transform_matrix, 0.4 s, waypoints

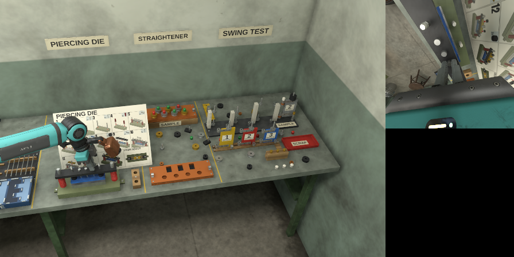R 449 -639 131, -2 -17 -98, 99 -12 0, 11. Base. Camera -640 -883 1300, 73 -13 -67, -15 -99 3
matrix: 0.119 0.993 -0.020 0.449 0.977 -0.120 -0.174 -0.639 -0.175 0.002 -0.985 0.131; gripper: 0.011
base: 0.000 0.000 0.000

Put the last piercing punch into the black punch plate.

matrix: 0.127 0.992 -0.021 0.449 0.979 -0.129 -0.161 -0.638 -0.162 0.000 -0.987 0.130; gripper: 0.023
